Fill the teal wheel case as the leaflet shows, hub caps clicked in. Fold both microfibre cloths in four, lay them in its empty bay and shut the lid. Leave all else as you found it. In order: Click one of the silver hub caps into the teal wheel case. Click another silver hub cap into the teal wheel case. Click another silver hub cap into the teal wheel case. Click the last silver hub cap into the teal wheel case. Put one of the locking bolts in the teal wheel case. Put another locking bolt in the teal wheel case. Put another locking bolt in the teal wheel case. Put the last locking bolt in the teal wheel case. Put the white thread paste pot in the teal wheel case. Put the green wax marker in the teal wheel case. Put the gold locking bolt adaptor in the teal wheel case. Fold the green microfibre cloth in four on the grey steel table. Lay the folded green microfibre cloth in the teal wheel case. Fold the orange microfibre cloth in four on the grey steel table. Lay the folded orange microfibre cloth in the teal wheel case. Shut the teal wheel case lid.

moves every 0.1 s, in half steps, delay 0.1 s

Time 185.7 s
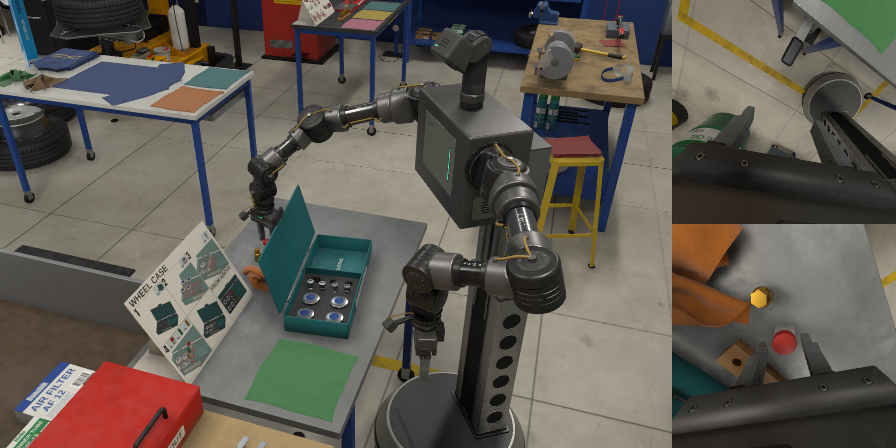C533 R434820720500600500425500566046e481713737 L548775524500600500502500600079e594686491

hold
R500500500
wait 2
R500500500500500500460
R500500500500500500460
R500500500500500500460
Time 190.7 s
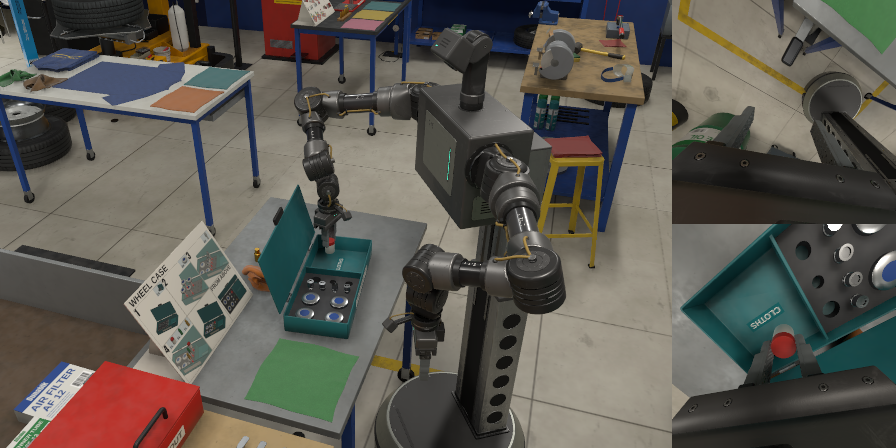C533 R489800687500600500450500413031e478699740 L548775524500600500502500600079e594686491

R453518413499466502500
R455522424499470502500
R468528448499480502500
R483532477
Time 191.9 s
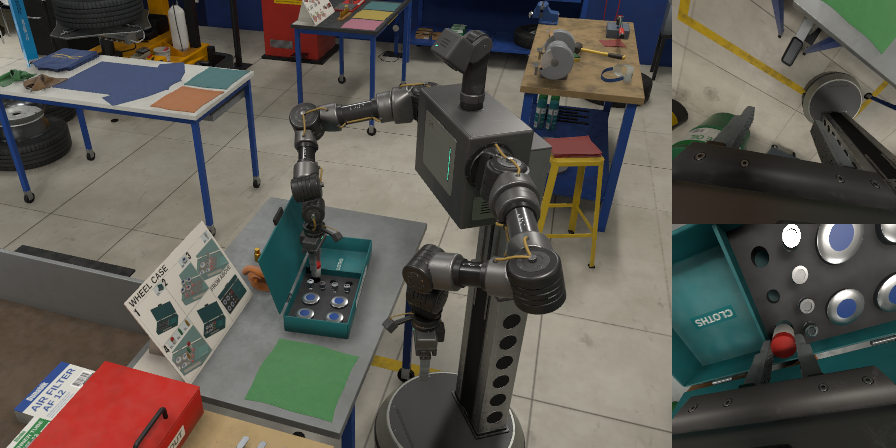C533 R479808668499600500473500404031e475703717 L548775524500600500502500600079e594686491

R500508500
R498514499
R498516499
R498514499
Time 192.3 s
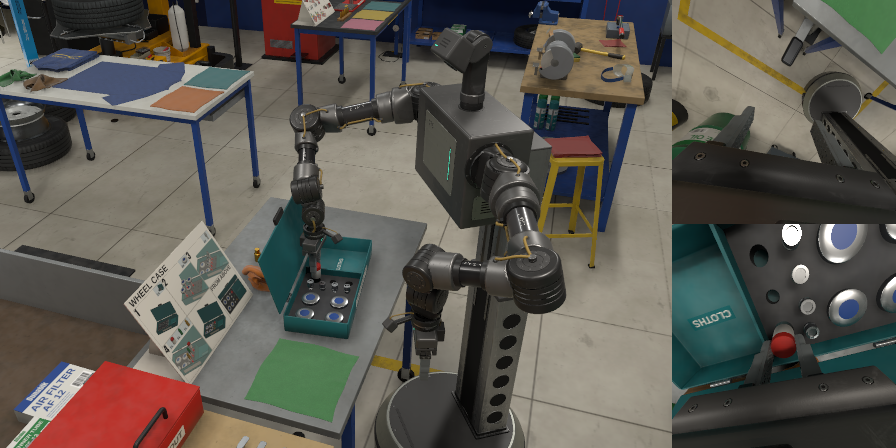C533 R479810668499600500473500404031e475704717 L548775524500600500502500600079e594686491

R500510500
hold
hold
R500500500
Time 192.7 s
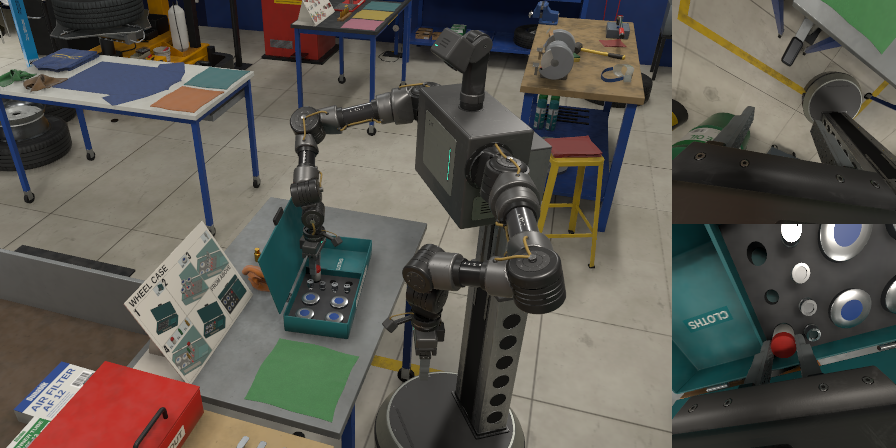C533 R478812667499600500473500404031e475706716 L548775524500600500502500600079e594686491

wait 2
R499502502
R499504502
R499506502
R500508500
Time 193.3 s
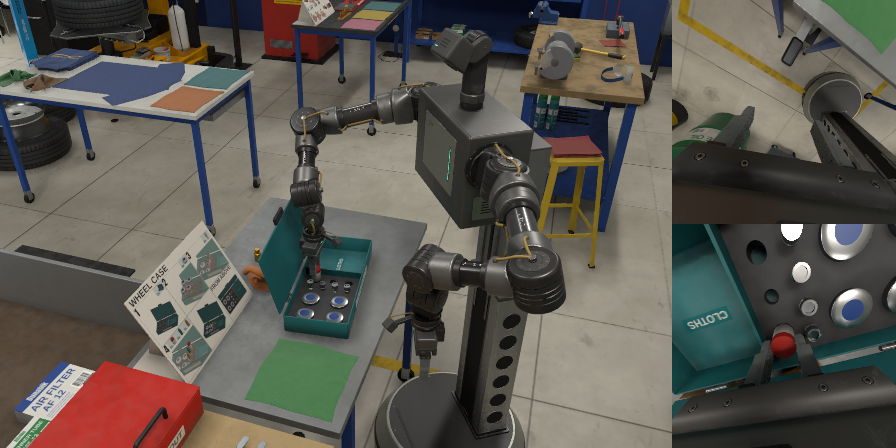C533 R478813668499600500473500404031e475706716 L548775524500600500502500600079e594686491

R500508500
R502508501
R502508501
R500508500
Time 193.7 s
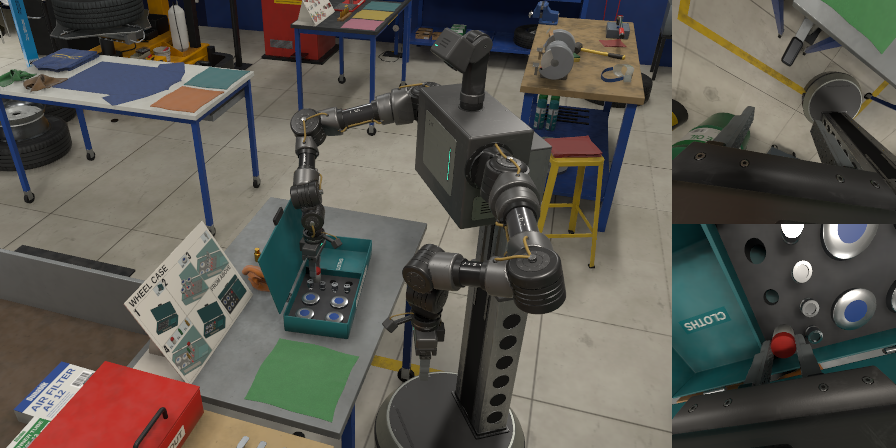C533 R478814668499600500473500404031e475707716 L548775524500600500502500600079e594686491

R500508500
R500508500
R502508501
R500508500
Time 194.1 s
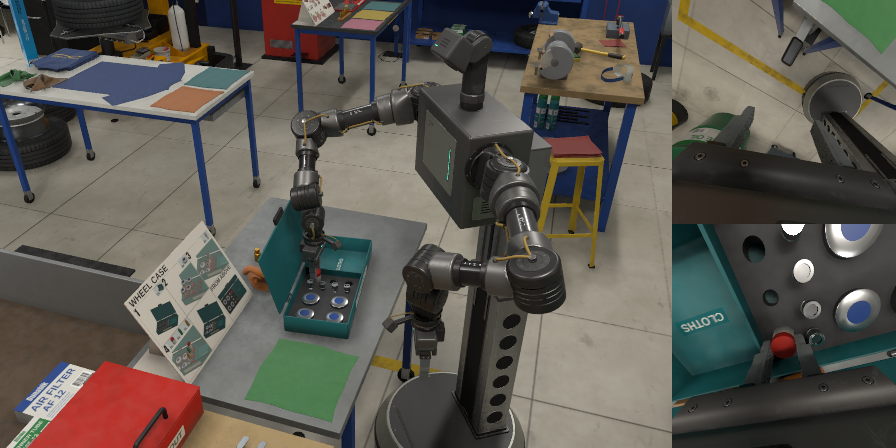C533 R478816668499600500473500404031e476709716 L548775524500600500502500600079e594686491

R500508500
R500508500
R502508501
R500508500
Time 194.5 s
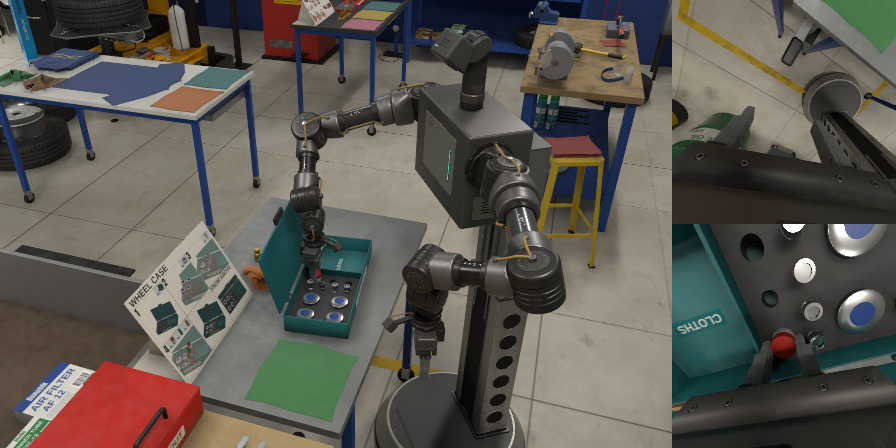C533 R478818668499600500473500404031e476710715 L548775524500600500502500600079e594686491

R500508500
R500508500
R502508501
R500500500
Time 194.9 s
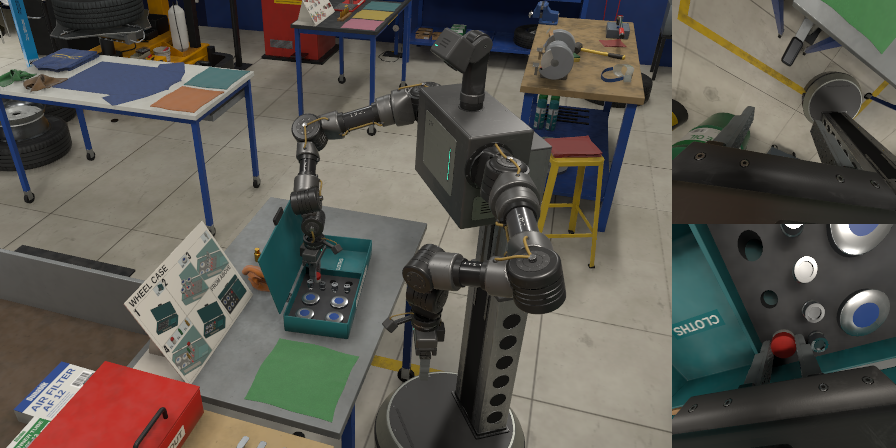C533 R478819668499600500473500404031e476711715 L548775524500600500502500600079e594686491

hold
hold
hold
hold
hold
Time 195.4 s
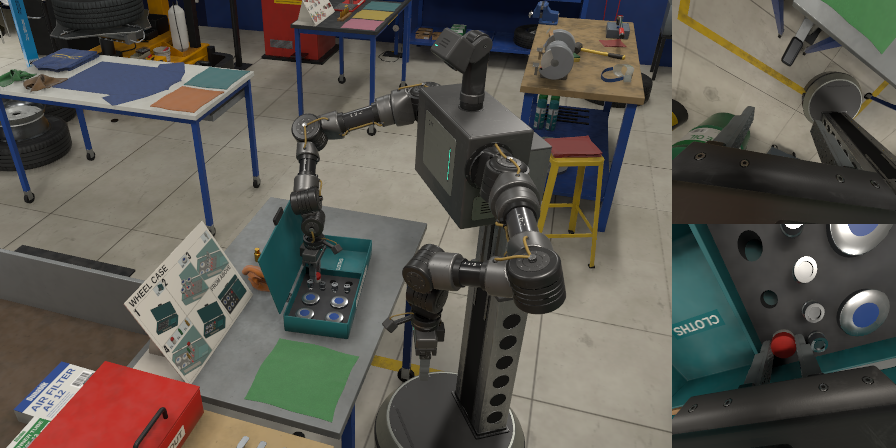C533 R478819667499600500473500404031e476711715 L548775524500600500502500600079e594686491

R502500501500500500510
R502500501500500500507
hold
hold
hold
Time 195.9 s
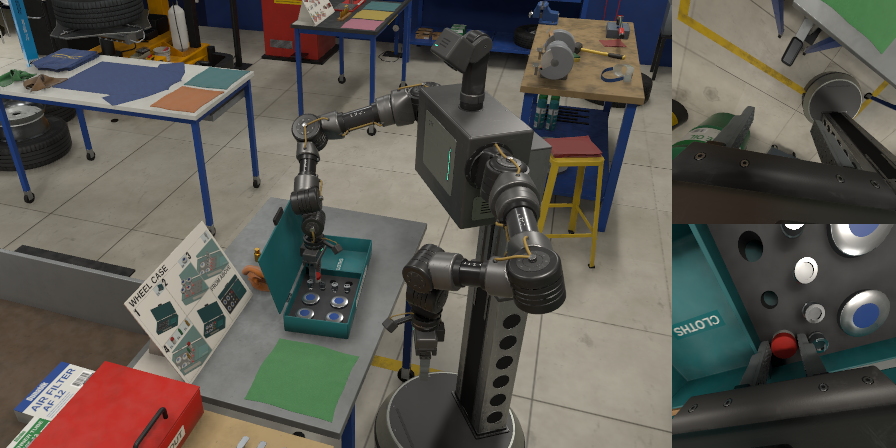C533 R478820668499600500473500404038e476711715 L548775524500600500502500600079e594686491

hold
R500476500
R501452504
R509438527500508500500
R526440552501518498500
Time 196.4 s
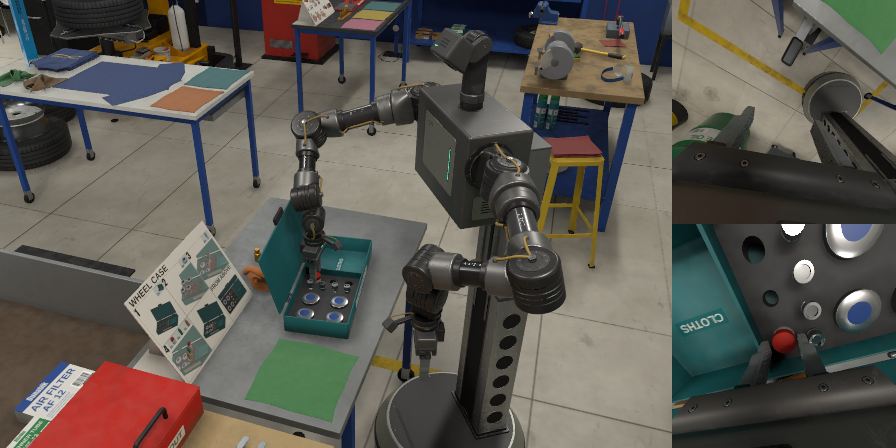C533 R478815668499600500473500404038e476708716 L548775524500600500502500600079e594686491

R536454577499526497500
R541470592499530497500
R540484602501532498500
R533488601501534498500
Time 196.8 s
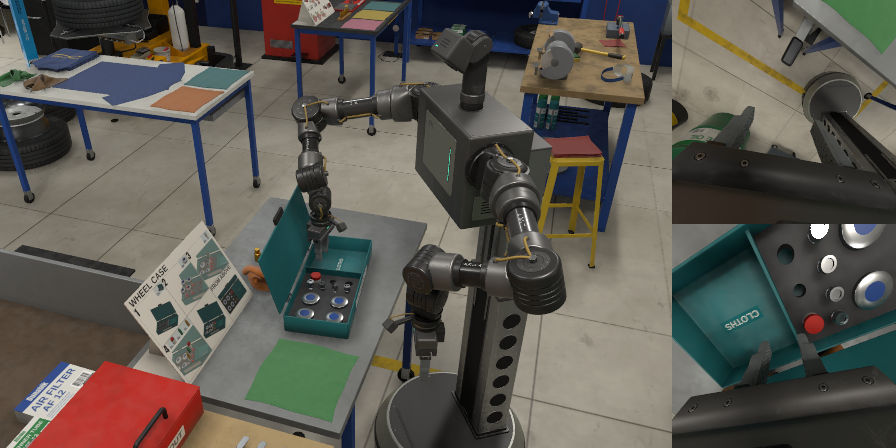C533 R485805682500600500457500410038e476702733 L548775524500600500502500600079e594686491

R526492603500536500500
R519496605500536500500
R517498606501536498500e550486601
R514500607501536498500e556482597
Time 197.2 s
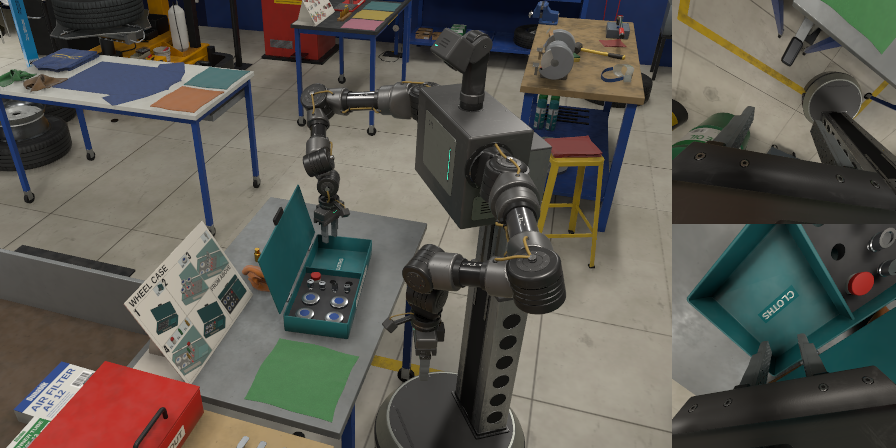C533 R491803703500600499436500423038e484700755 L548775524500600500502500600079e594686491

R512500609502536501500
R510500608502536501500
R509500605500536500500
R506502606500538500500
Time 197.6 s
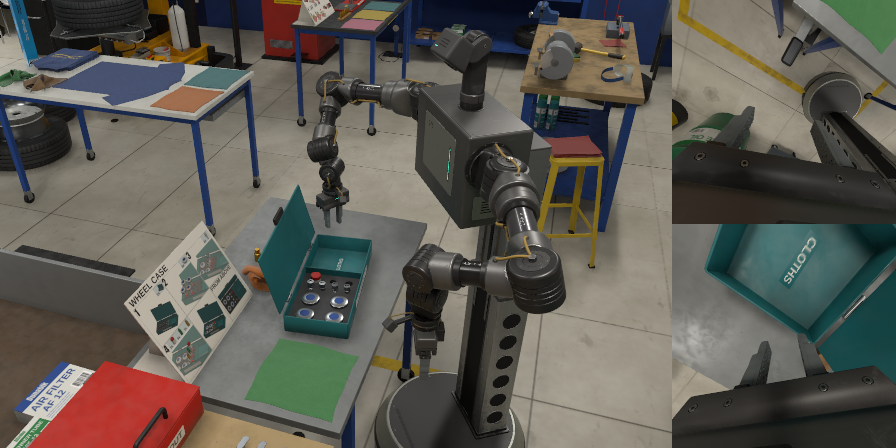C533 R493803725500600500418500442038e497697775 L548775524500600500502500600079e594686491

R495504600500538500500
R481506593500536500500
R462508588500532500500
R443512581502526501500
